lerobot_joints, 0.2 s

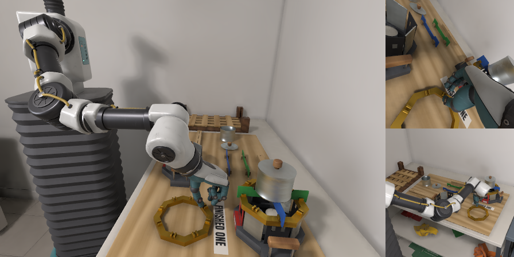R joints 23 50 61 69 -64 -42, 473 -583 44, 0 0 -100, 96 27 0, 17, tips 15 31 124, 24 63 125, 6 63 125, -10 40 66, -21 39 60. Torso joints 423. Base. Camera 353 -969 391, 19 92 -35, 98 -20 1
{"j1.pos": 23.0, "j2.pos": 50.1, "j3.pos": 61.1, "j4.pos": 68.9, "j5.pos": -63.8, "j6.pos": -42.3, "grip.pos": 18, "thumb_x.pos": 15.1, "thumb_y.pos": 30.7, "thumb_z.pos": 124.0, "index_x.pos": 23.7, "index_y.pos": 63.1, "index_z.pos": 125.1, "middle_x.pos": 6.2, "middle_y.pos": 63.0, "middle_z.pos": 125.5, "ring_x.pos": -10.0, "ring_y.pos": 40.4, "ring_z.pos": 66.2, "little_x.pos": -21.1, "little_y.pos": 39.3, "little_z.pos": 59.6, "t1.pos": 423.4, "forward.pos": 0.0, "left.pos": 0.0, "turn_left.pos": 0.0}

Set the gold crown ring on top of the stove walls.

{"j1.pos": 22.7, "j2.pos": 49.7, "j3.pos": 60.3, "j4.pos": 69.1, "j5.pos": -63.1, "j6.pos": -43.2, "grip.pos": 31, "thumb_x.pos": 15.1, "thumb_y.pos": 23.7, "thumb_z.pos": 124.0, "index_x.pos": 23.7, "index_y.pos": 69.6, "index_z.pos": 125.0, "middle_x.pos": 6.3, "middle_y.pos": 70.0, "middle_z.pos": 125.5, "ring_x.pos": -10.1, "ring_y.pos": 40.0, "ring_z.pos": 65.6, "little_x.pos": -20.8, "little_y.pos": 39.3, "little_z.pos": 59.7, "t1.pos": 423.4, "forward.pos": 0.0, "left.pos": -0.1, "turn_left.pos": 0.0}
